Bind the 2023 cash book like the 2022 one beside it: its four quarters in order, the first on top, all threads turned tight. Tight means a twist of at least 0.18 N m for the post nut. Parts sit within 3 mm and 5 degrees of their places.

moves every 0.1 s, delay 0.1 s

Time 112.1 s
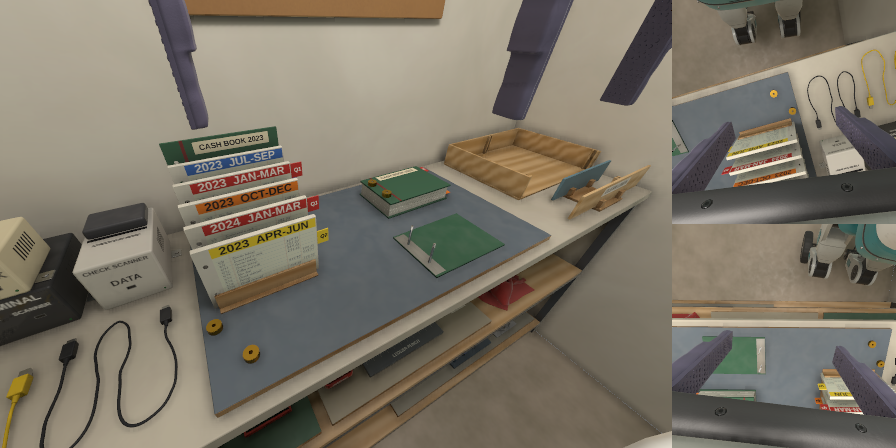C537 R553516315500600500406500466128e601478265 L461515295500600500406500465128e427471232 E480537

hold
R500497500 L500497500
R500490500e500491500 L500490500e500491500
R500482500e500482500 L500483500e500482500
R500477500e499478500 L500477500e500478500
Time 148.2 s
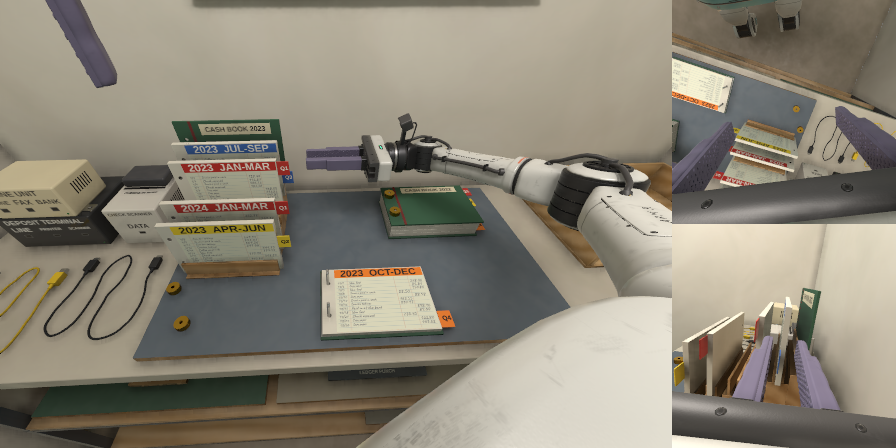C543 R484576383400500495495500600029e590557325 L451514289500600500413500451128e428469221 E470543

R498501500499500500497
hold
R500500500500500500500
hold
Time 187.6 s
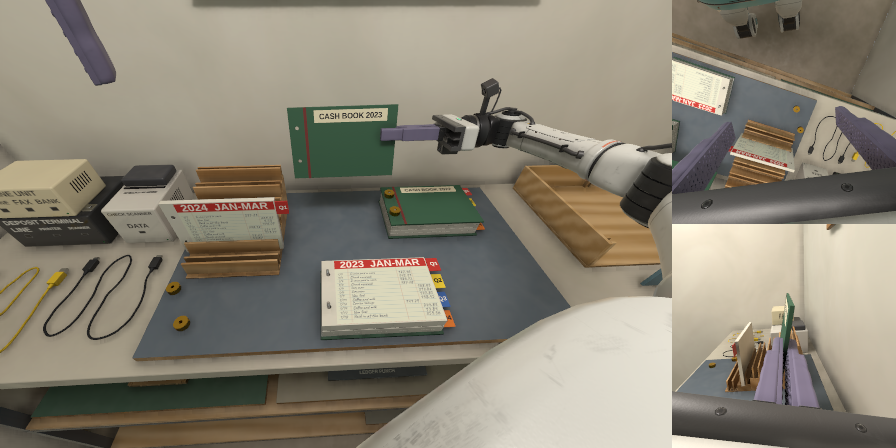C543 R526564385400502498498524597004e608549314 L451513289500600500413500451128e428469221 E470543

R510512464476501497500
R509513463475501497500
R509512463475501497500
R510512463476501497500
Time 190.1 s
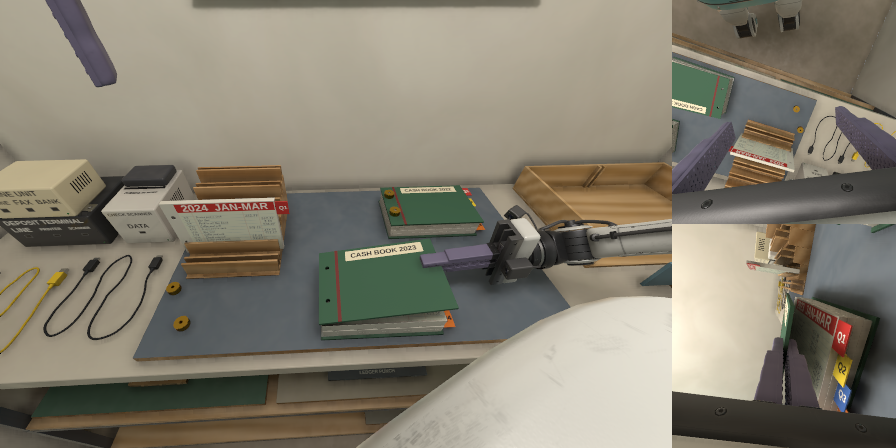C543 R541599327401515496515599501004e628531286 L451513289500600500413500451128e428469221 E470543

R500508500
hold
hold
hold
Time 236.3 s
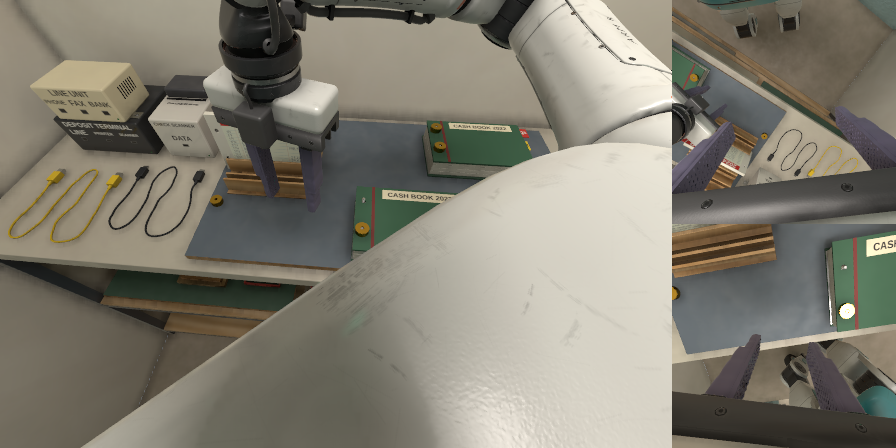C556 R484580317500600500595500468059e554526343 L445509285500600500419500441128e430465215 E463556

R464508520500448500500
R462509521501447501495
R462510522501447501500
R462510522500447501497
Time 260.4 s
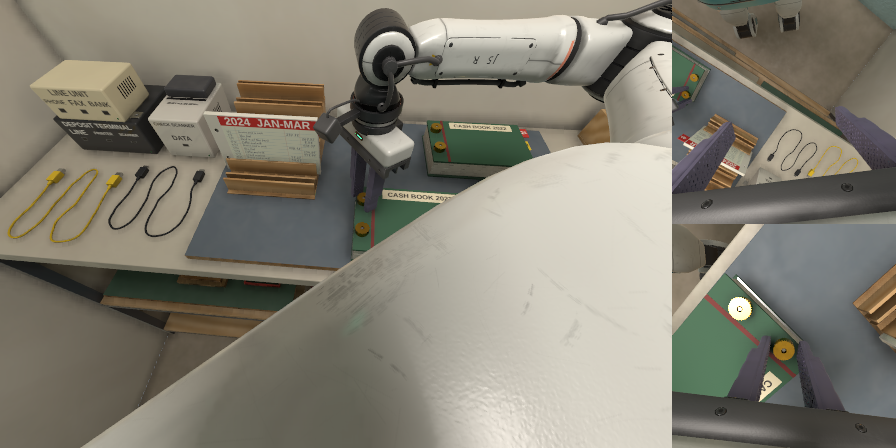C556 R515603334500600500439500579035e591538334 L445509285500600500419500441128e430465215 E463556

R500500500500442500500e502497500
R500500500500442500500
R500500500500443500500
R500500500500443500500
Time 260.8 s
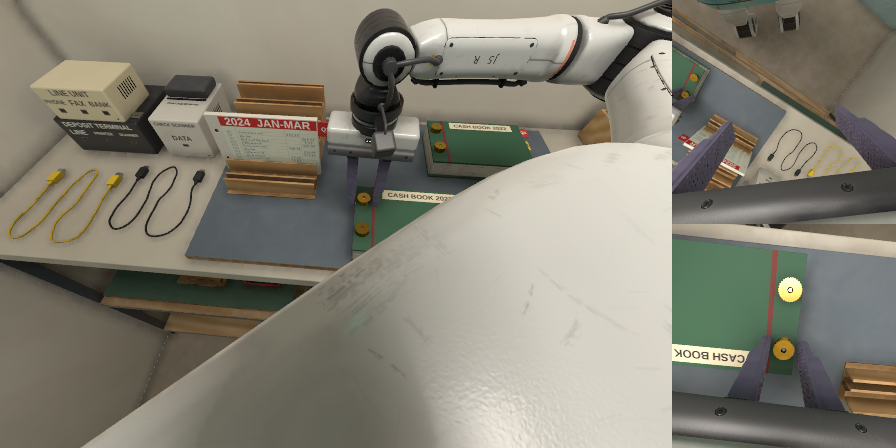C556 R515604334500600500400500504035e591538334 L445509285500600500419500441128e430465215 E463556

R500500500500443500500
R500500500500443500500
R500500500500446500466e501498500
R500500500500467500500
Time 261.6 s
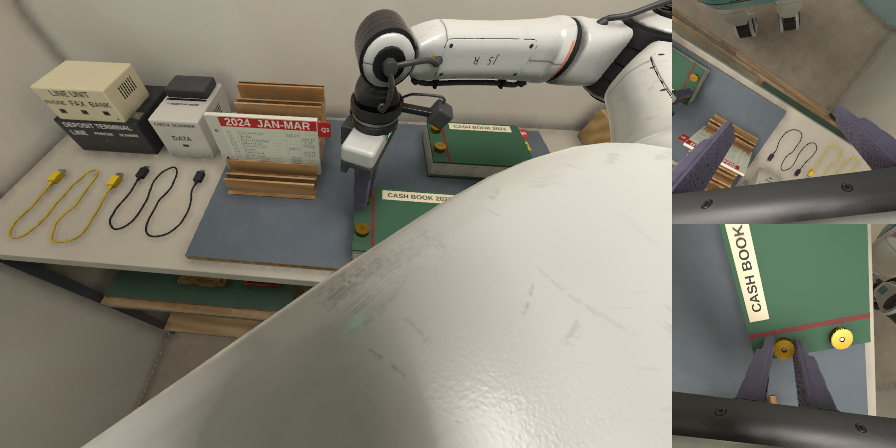C556 R515604334500600500458500409025e591538334 L445510285500600500419500441128e430465215 E463556

R500500500500504500500
R500500500500524500500
R500500500500546500500
R500501500500556500500
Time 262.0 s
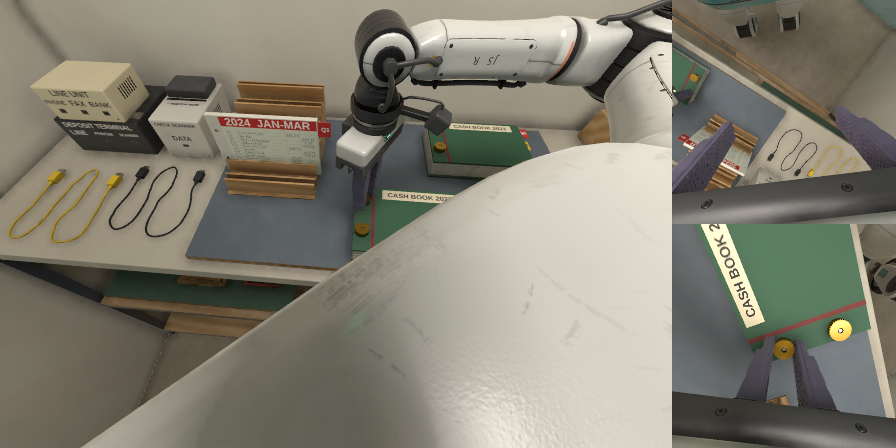C556 R515604334500600500436500423025e591538334 L445510285500600500419500441128e430465215 E463556

R500501500500557500500
R500501500500557500500e501499500
R500501500500558500500
R500501500500558500500
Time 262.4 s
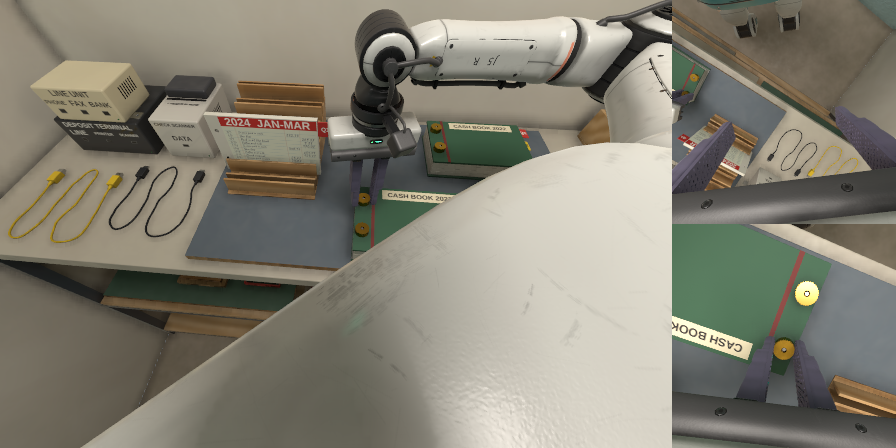C556 R515604334500600500400500500025e591539334 L445509285500600500420500441128e430465215 E463556

R500501500500557500500
R500501500500557500500e501499500
R499501500500558500500
R499501500500558500500
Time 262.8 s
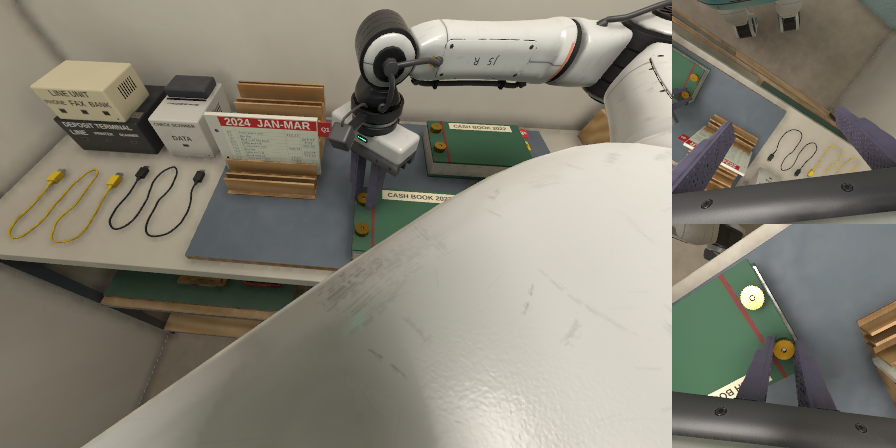C556 R516604334500600500436500577025e591539334 L445509285500600500419500441128e430465215 E463556

R499501500500557500500
R499501500500557500500e502499500
R499501500500557500500
R499501500500558500500
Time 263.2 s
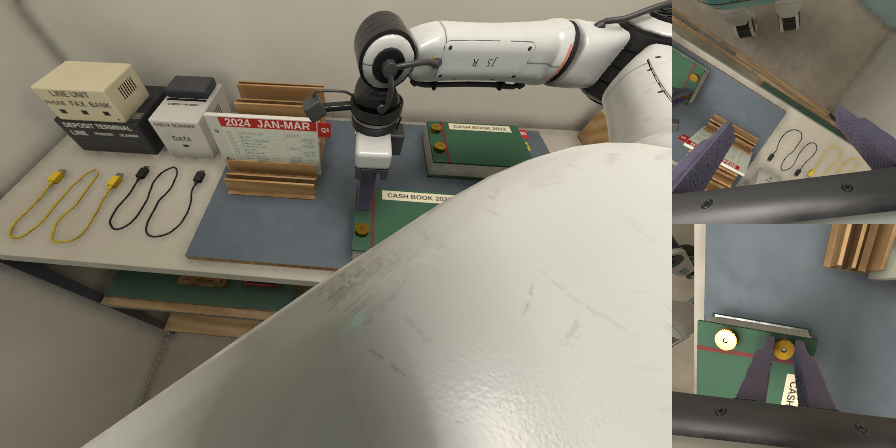C556 R516604334500600500518500598025e591539334 L445510285500600500419500441128e430465215 E463556

R499501500500558501500
R499501500500557501500e500497500
R499501500500557500500
R499501500500558500500
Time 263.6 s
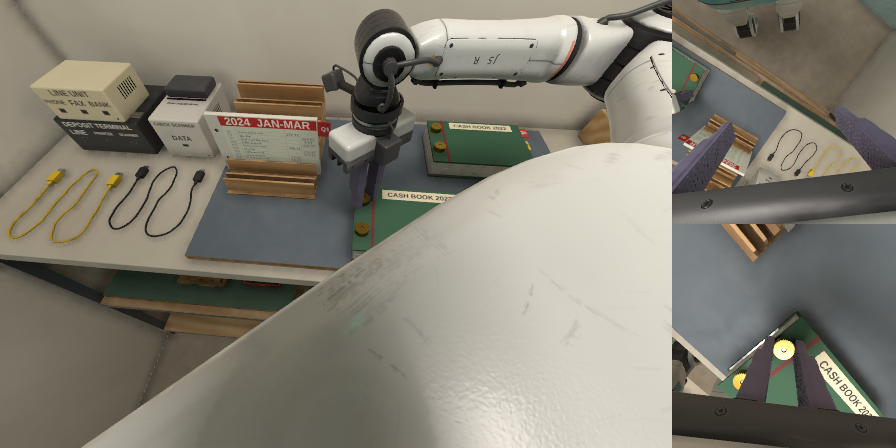C556 R515603334500600500587500548025e591538334 L445509285500600500420500441128e430464215 E463556

R500501500500558500500
R500501500500557500500
R500501500500557500500
R500501500500557500500
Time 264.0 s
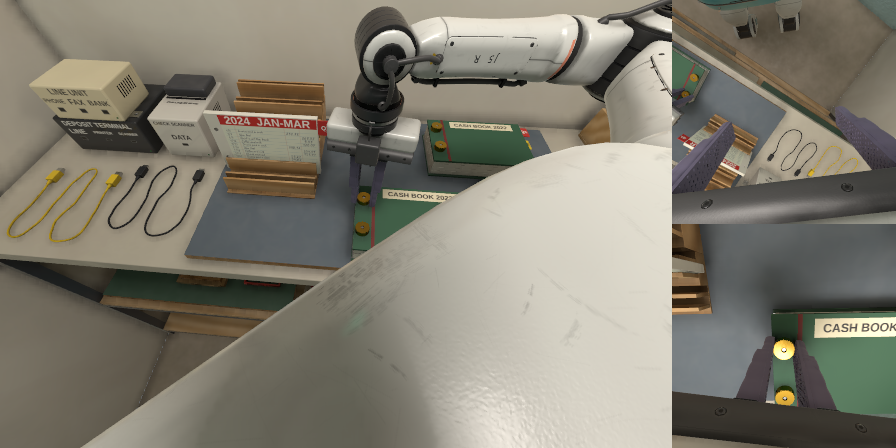C556 R515603334500600500593500463025e591538334 L445509285500600500419500441128e430465215 E463556

R500501500500554500500e500498500
R500501500500533500500
R500501500500511500500
hold
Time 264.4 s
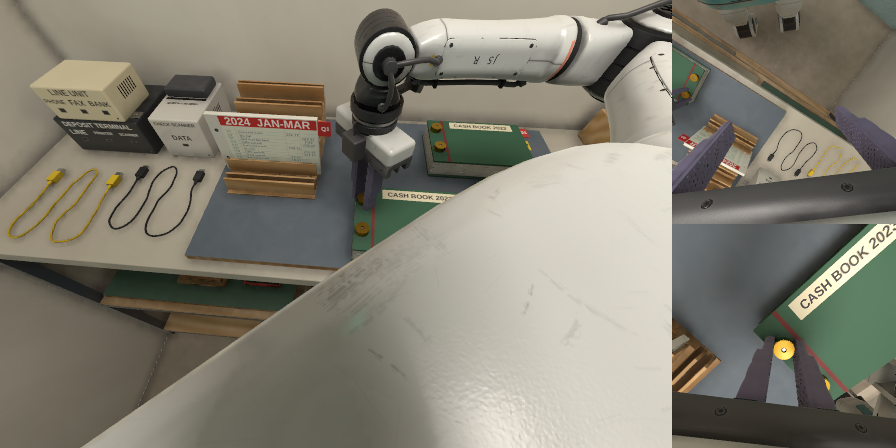C556 R515603334500600500554500416025e591538334 L445509285500600500419500441128e430465215 E463556

hold
R500501500500500500510
hold
hold
hold
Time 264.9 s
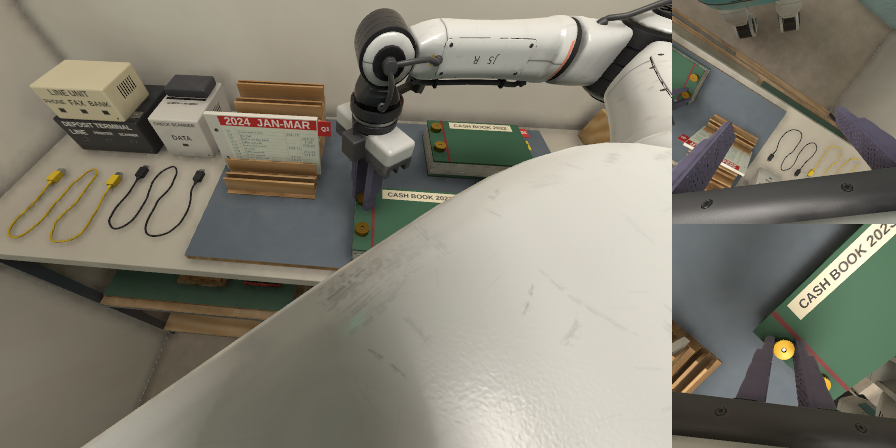C556 R515604334500600500553500415034e591538334 L445509285500600500419500441128e430465215 E463556

R500500500500495500500
R500500500500475500500
R500500500500454500500
R500500500500445500500
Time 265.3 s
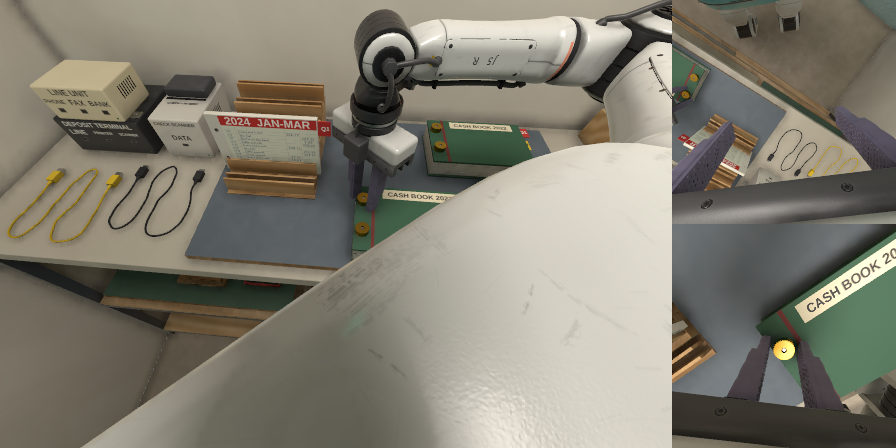C556 R515604334500600500574500432035e591539334 L445509285500600500419500441128e430465215 E463556

R500499500500443500500
R500499500500442501500e502497499
R500500500500442501500
R500500501500443500500
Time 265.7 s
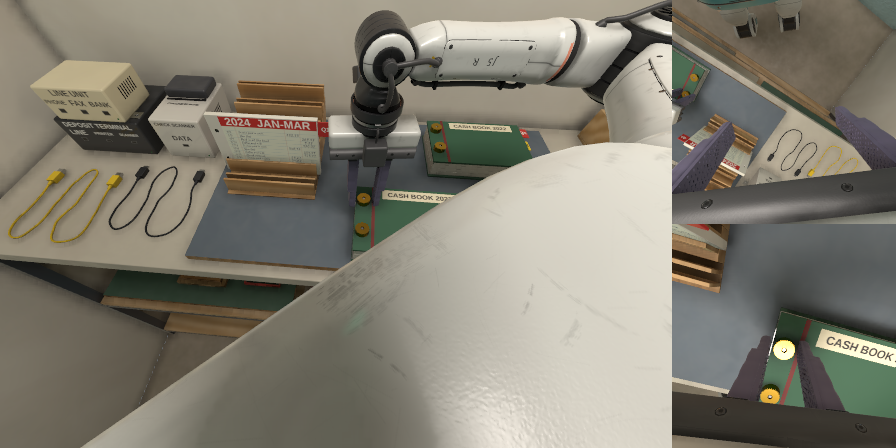C556 R515604334500600500599500513035e591539334 L445510285500600500419500441128e430465215 E463556

R500500500500443500500
R500500500500443500500
R500500500500443500500
R500500500500442501500e500496500
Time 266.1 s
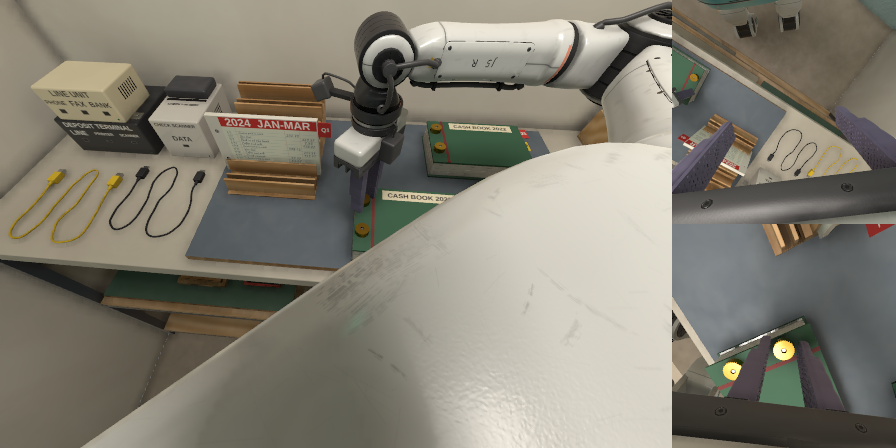C556 R515604334500600500553500585035e591539334 L445510285500600500420500441128e430465215 E463556

R500500500500442501500
R500500500500443500500
R500500500500443500500
R500500500500443500500
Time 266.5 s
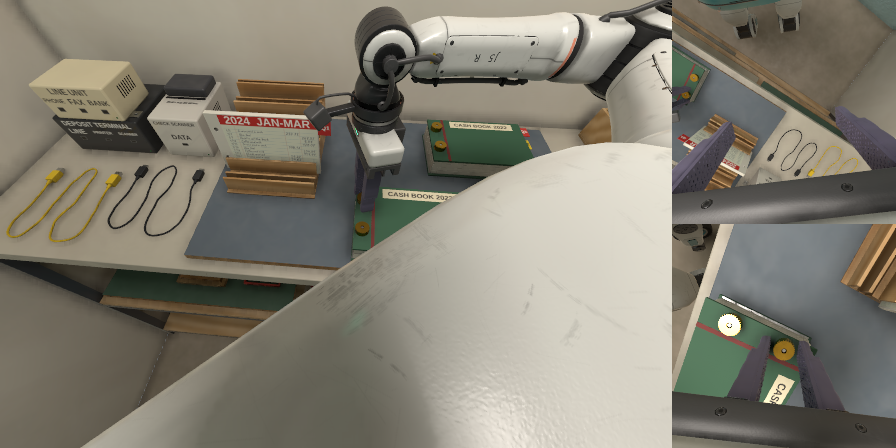C556 R515603334500600500468500595035e591538334 L445509285500600500419500441128e430465215 E463556

R500500500500443500500
R500500500500442500500e501499500
R500500500500442500500
R500501500500443500500
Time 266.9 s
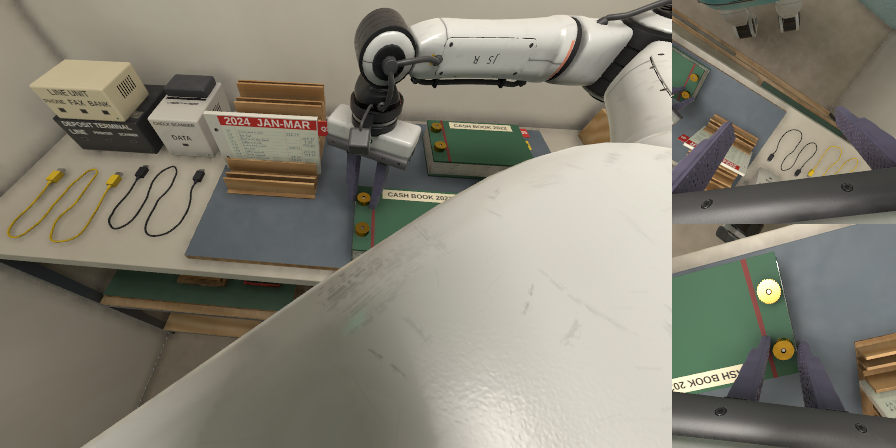C556 R515604334500600500407500536035e591539334 L445509285500600500419500441128e430465215 E463556

R500501500500443500500
R500500500500443500500e502498500
R500499500500443500500
R500500500500442500500
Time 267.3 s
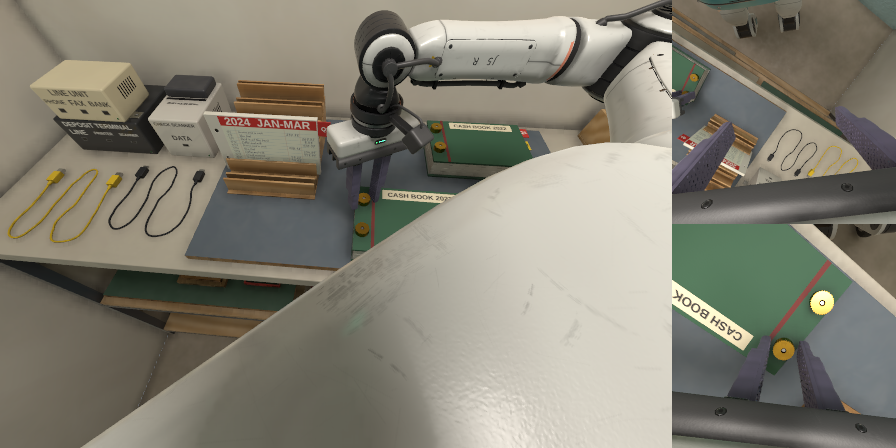C556 R515604334500600500413500451035e591538334 L445509285500600500419500441128e430465215 E463556

R500500500500446500465
R500500500500467500500
R500500500500489500500
hold
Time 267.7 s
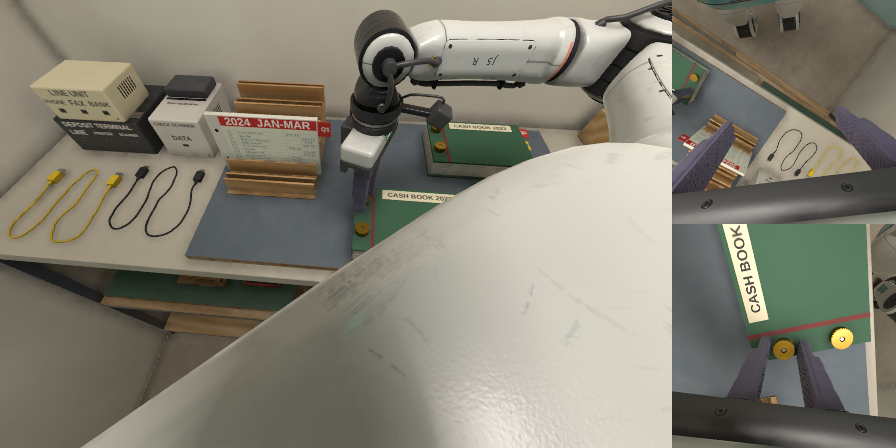C556 R515604334500600500458500409035e591539334 L445509285500600500419500441128e430465215 E463556

hold
hold
R500500500500504500500
R500500500500524500500
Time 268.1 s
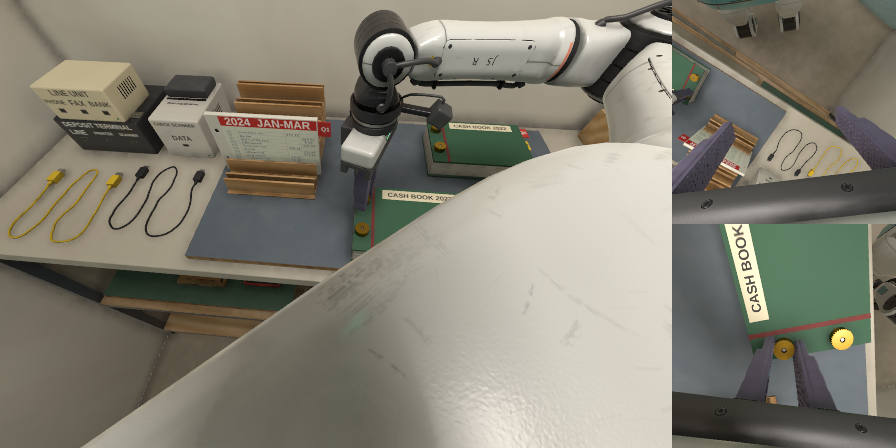C556 R515604334500600500457500410025e591539334 L445509285500600500419500441128e430465215 E463556

R500500500500546500500e501497500
R500500500500556500500
R500500500500557500500
R500500500500557500500
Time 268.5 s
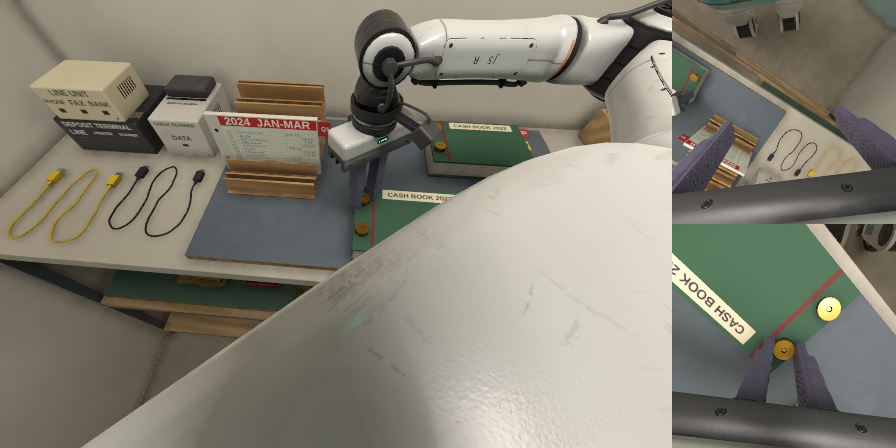C556 R515604334500600500410500457025e591538334 L445509285500600500419500441128e430465215 E463556

R500500500500558500500
R500500500500558500500
R500500500500557500500e500498500
R500500500500557500500
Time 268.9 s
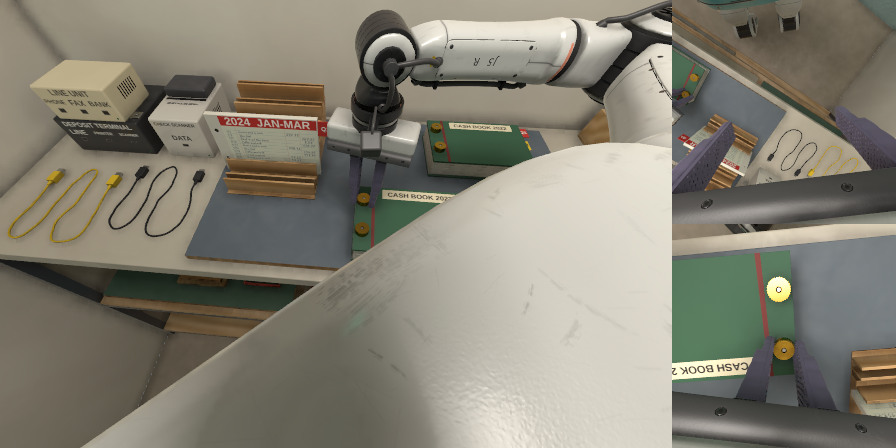C556 R516604334500600500409500542025e591539334 L445509285500600500419500441128e430465215 E463556

R500500500500558500500
R499500500500558500500
R499500500500557500500
R499500500500557500500e499498501
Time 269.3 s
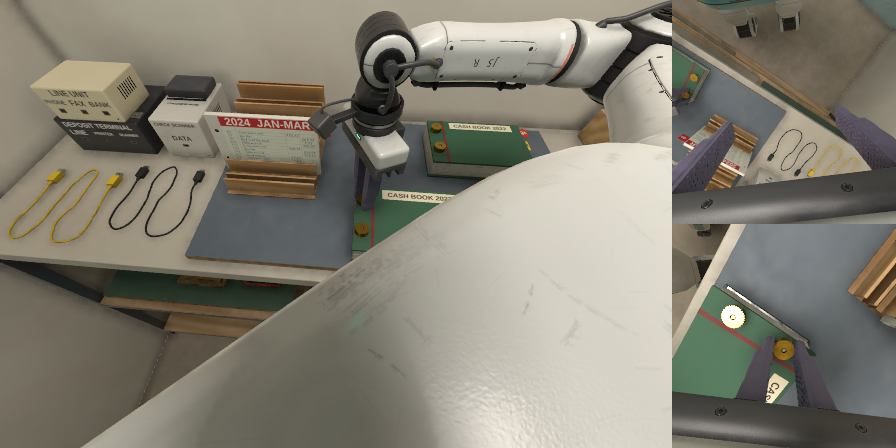C556 R515604334500600500475500597025e591539334 L445509285500600500419500441128e430465215 E463556

R499500500500558500500
R499500500500558500500
R499500500500557500500
R499500500500557500500
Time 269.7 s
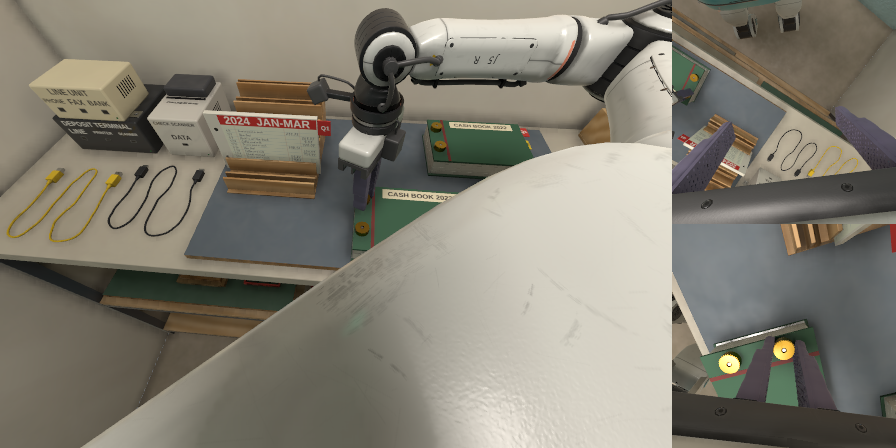C556 R515603334500600500559500581025e591538334 L445509285500600500419500441128e430465215 E463556

R499500500500558500500e502499500
R500500500500558500500
R500500500500557500500
R500500500500557500500
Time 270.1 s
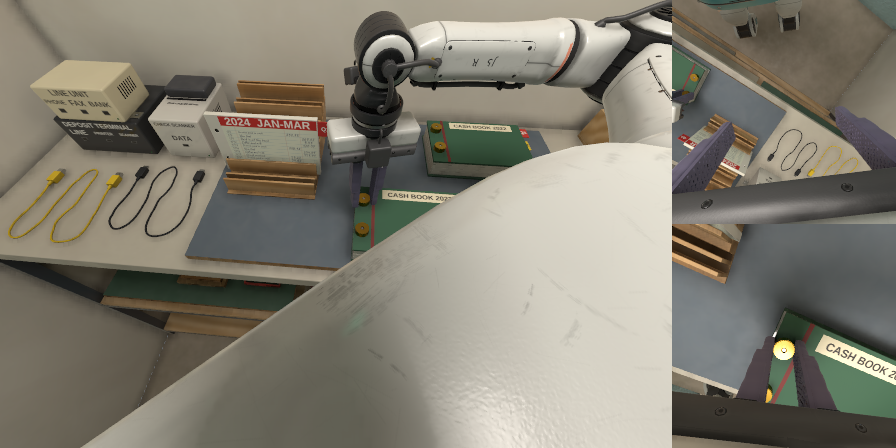C556 R515604334500600500600500506025e591539334 L445509285500600500419500441128e430465215 E463556

R500500500500558500500e501498500
R500501500500558500500
R500501500500555500500
R500500500500535500500
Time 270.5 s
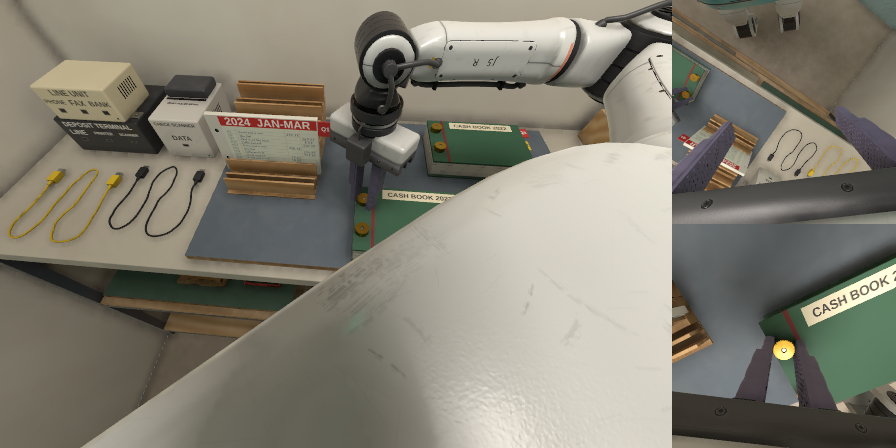C556 R515604334500600500570500429025e591539334 L445509285500600500419500441128e430465215 E463556

hold
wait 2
R500500500500501500518
hold
hold
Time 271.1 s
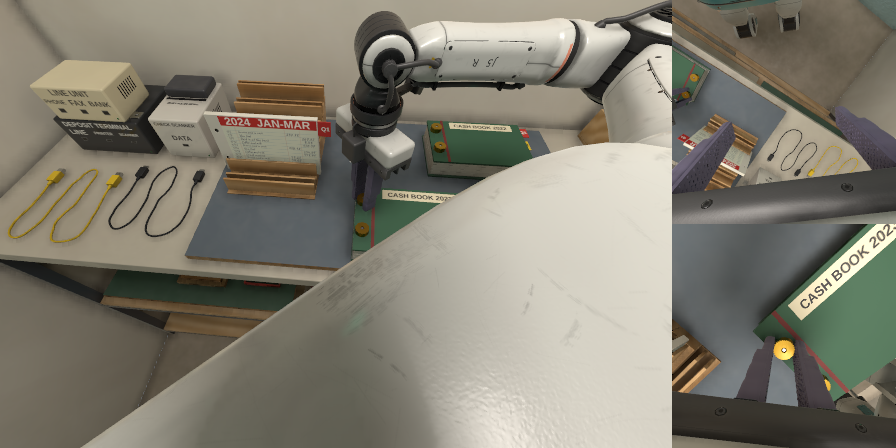C556 R515604334500600500555500416024e591539334 L445509285500600500419500441128e430465215 E463556

hold
hold
hold
R500495500500501500507
R500487500
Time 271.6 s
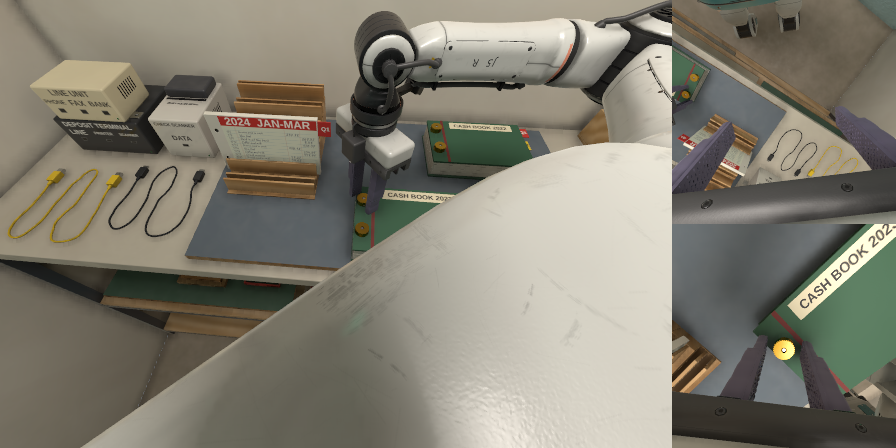C556 R515604334500600500554500416042e591539334 L445509285500600500419500441128e430465215 E463556

R501476500500500500515
R503465500
R508459500500500500517
R516459499
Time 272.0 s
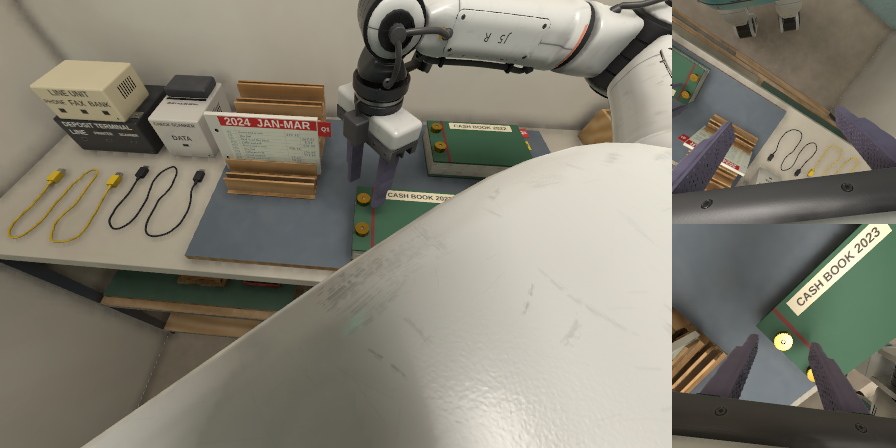C556 R516594334500600500554500416064e591536334 L445509285500600500419500441128e430465215 E463556

R523462498499500500513
R527467497
R524475498500500499506
R518483499
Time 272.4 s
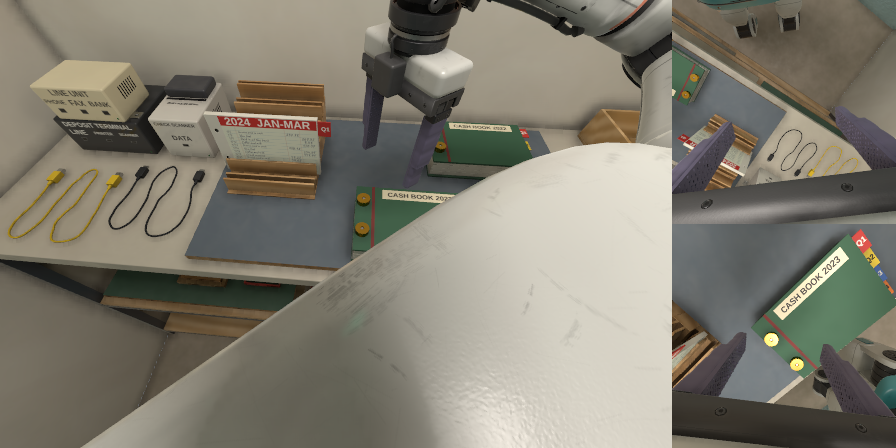C556 R525577333499600500554500416095e597532330 L445509285500600500419500441128e430465215 E463556

R510490499
R504496500
hold
hold
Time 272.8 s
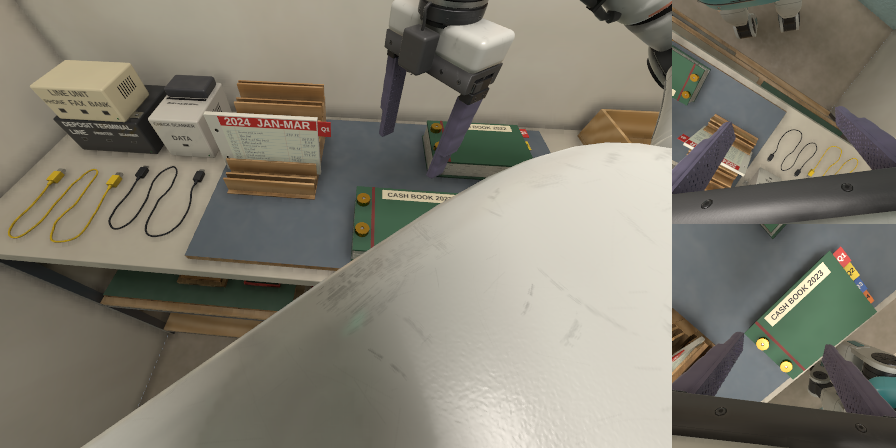C556 R530572333500600500554500416101e600531328 L445509285500600500419500441128e430465215 E463556

hold
hold
hold
hold
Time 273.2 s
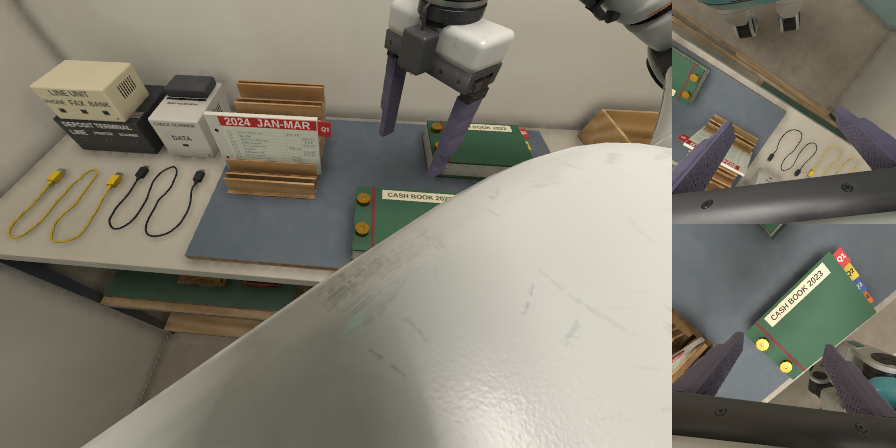C556 R530572333500600500554500416101e600531328 L445509285500600500419500441128e430465215 E463556

hold
hold
hold
